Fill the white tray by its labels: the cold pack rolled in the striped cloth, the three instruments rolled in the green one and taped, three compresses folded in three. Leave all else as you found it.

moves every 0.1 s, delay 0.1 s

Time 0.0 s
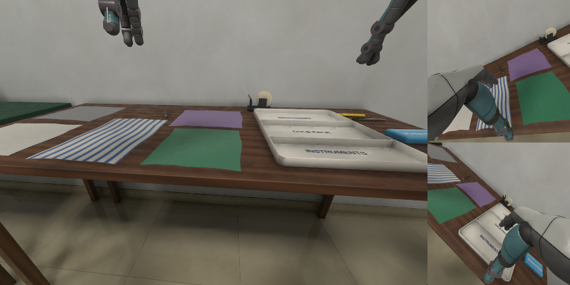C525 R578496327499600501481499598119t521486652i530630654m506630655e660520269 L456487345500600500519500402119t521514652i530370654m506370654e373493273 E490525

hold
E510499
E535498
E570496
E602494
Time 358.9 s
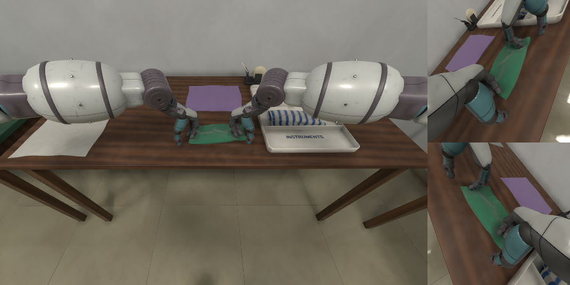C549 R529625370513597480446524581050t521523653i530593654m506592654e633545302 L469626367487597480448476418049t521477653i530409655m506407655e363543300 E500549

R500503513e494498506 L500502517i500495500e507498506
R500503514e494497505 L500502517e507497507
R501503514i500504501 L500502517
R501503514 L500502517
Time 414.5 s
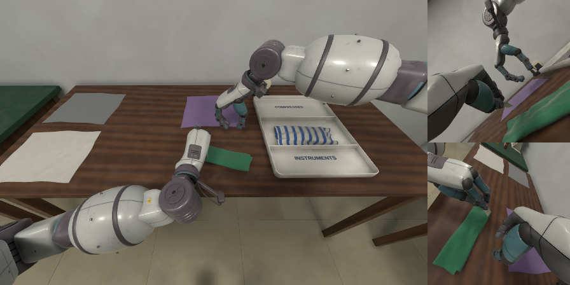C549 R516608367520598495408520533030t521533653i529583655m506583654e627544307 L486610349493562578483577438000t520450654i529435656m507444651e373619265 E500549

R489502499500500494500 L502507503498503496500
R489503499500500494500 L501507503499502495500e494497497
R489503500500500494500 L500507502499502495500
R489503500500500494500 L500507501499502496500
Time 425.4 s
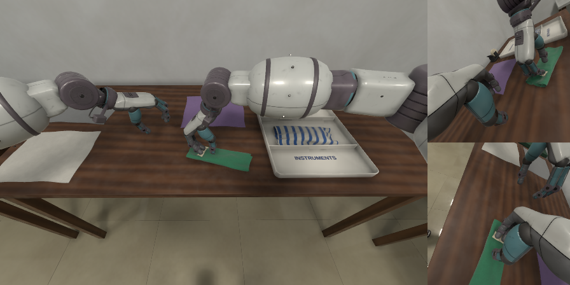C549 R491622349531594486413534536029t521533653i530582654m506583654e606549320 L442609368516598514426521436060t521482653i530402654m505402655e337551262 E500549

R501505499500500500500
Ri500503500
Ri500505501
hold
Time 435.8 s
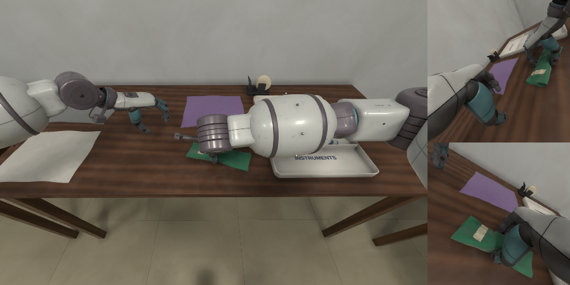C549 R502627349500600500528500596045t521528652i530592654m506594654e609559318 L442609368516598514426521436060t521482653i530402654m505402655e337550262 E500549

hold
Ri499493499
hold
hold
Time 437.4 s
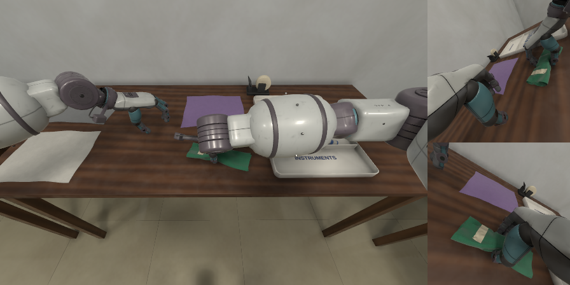C549 R502627349500600500528500596044t521528652i529591654m506594654e609559318 L442609368516598514426521436060t521482653i530402654m505402655e337550262 E500549

Rm500498500
Rm500499500
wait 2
R500499500
R500497500
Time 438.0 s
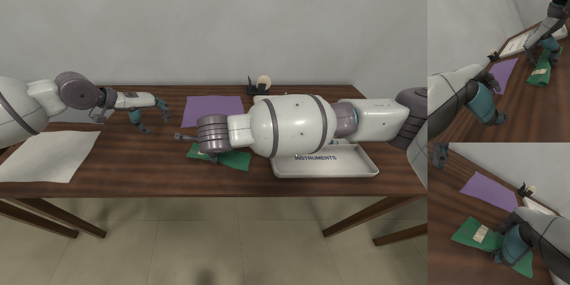C549 R502627349500600500528500596044t521528652i529591654m506594654e609559318 L442609368516598514426521436060t521482653i530402654m505402655e337550262 E500549

R500495500
R500493500t501507499
R500491500i500494499m500499500
R500490500t501506500i500496500m500498500
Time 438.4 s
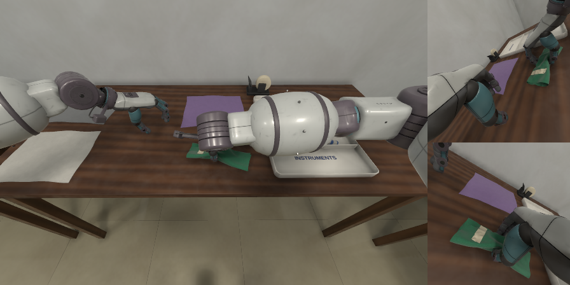C549 R502625349500600500528500596037t522533652i529587654m506593654e609558318 L442609368516598514426521436060t521482653i530402654m505402655e337550262 E500549

R500488500i500497500
R500488500t500503500i500497500m500497500e500492501
R500489500t500503500i500497500m500497500e498490502
R500490500t500503499i500497500m500497500
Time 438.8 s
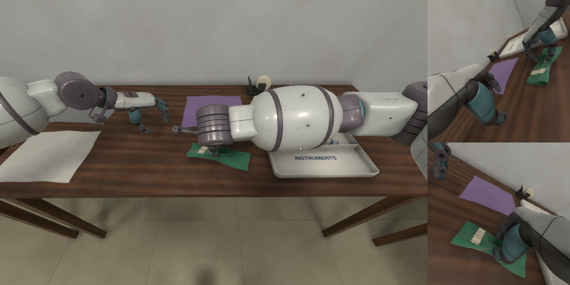C549 R502621349500600500528500596030t522537652i529583654m506591654e609556318 L442609368516598514426521436060t521482653i530402654m505402655e337550262 E500549

Rt500503500i500497500m500497500
Rt500503500i500497500m500497500
Rt499494502i501502501m500500501
Rt499497502i501500501m500498501
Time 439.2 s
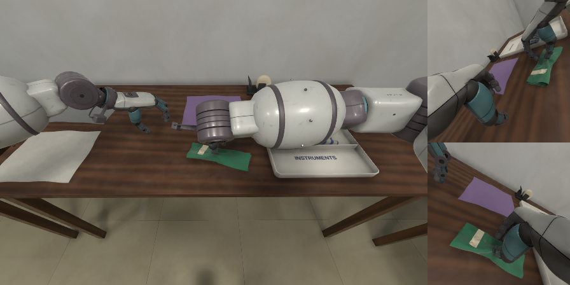C549 R502618348500600500528500596022t523541652i529579654m506586654e609554318 L442609368516598514426521436060t521482653i530402654m505402655e337550262 E500549

R500500500t499500501i500498501m500495501
Rt500504500i500496500m500491500
Rt500505500i500495500m500489500
Rt500504500i500495500m500494500
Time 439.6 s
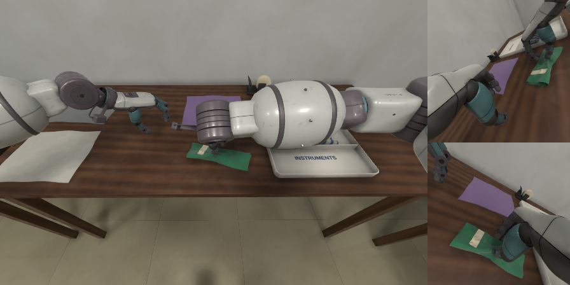C549 R502618348500600500528500596019t522540653i530578655m506580655e609554318 L442609368516598514426521436060t521482653i530402654m505402655e337550262 E500549

Rm500495500
Rt500503499i500497499m500499499
Rt500503499m500499499 L501500500t500501500i500499500m500499500
R500499500t500501499i500500499 L504500499500498500500
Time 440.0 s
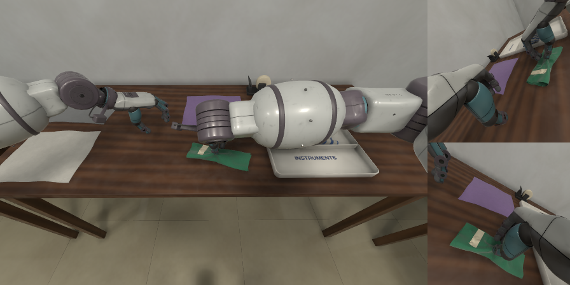C549 R502618349500600500528500596010t522544653i530573654m506574654e609554318 L442609368516598514426521436060t521482653i530402654m505402655e337550262 E500549

R500497500t499496500i500503500m500502500 L508500497499497501500t500502500
R500496500t499491501i500508501m500506501 L512500495498495502500t500503500i500498500m500498500
R500495500t499494501i500505501m500503501 L515500494498494502500
R500495500t500494500i500506500m500505500 L517500493498493502500t500504500i500496500m500496500
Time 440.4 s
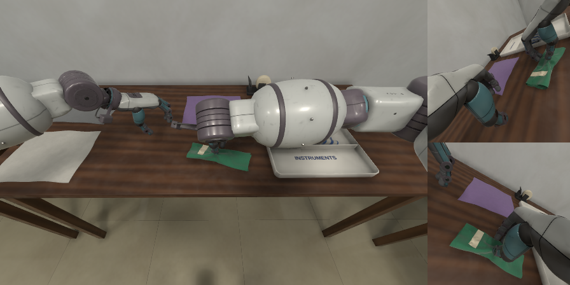C549 R502617349500600500528500596018t521539653i530577654m506578655e609553318 L446609367513598513429518432063t521484653i530400654m505400655e338550264 E500549

R500495500t500498500i500502500m500502500 L517500493498492502500t500502500i500498500m500498500
R500495500t500495500i500505500m500505500 L517500493498492502500t500505500i500495500m500495500
R501496500t500498500i500501500m500502500 L517500492498493502500t500502500i500498500m500498500
R502496500t500495500i500504500m500504500 L516500493498493502500t500504500i500496500m500496500
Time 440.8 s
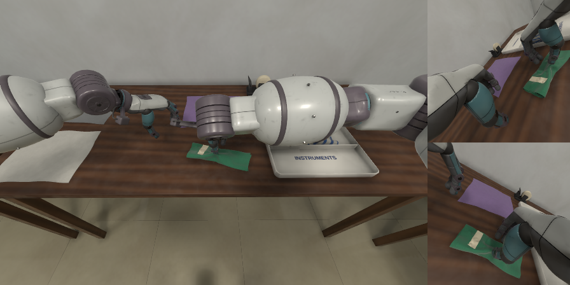C549 R502615348500600500528500596025t521536653i530581654m506581655e609553318 L452609364510599511436515425069t521487653i530397654m505397655e340551268 E500549

R505497499t500498500i500502500m500502500 L515500493498493502500t500501500i500499500m500499500
R508497497t500495500i500505500m500505500 L515501493498492502500t500505500i500496500m500496500
R512497496t500498500i500502500m500502500 L514501493498492502500t500502500i500498500m500498500
R514497495t501495500i500505500m500504500 L515501493498492502500t500505500i500495500m500495500e508501514
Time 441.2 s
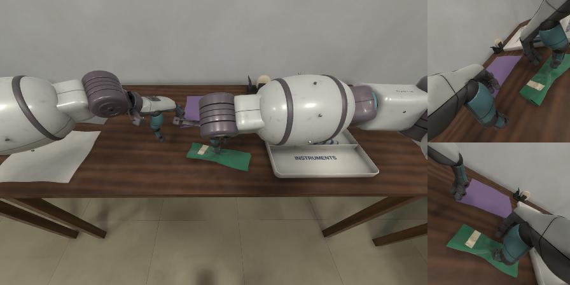C549 R504613348500600500528500596035t521531653i530586654m506586655e611552317 L459609361506599509445511417078t521491653i530393654m505393655e343553272 E500549

R516498495t501498500i500502500m500501500e514494492 L514502493498493502500t500502500i500498500m500498500e510501514
R517498495t500495500i500505500m500505500 L515502493497493502500t500504500i500496500m500496500e510501516
R518498495t500498500i500501500m500502500 L515502494497493501500t500502500i500498500m500498500
R518499495t500495500i500504500m500505500 L515502494498492501500t500504500i500496500m500496500
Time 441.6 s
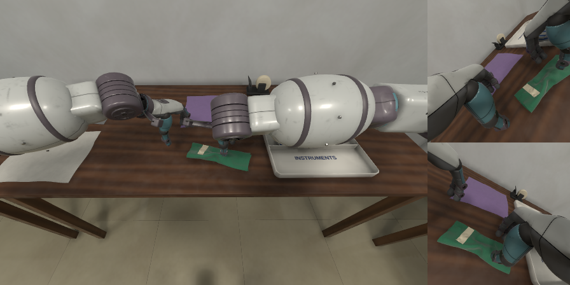C549 R511612346500600500528500596043t521527653i530590654m506590655e617550314 L465610358503600506454506411085t521495653i530389654m505389655e347554278 E500549

R518500495t500498500i500501500m500502500 L516504493498492502500t500502500i500498500m501498500
R518502494t500495500i500505500m500505500 L517506493498493502500t500505500i500495500m501495500
R519504495t500498500i500502500m500501500 L517508493498493501500t500503500i500498500m500498500
R519506495t500495500i500505500m500504500e516499486 L516509493498493501500t500505500i500495500m500495500
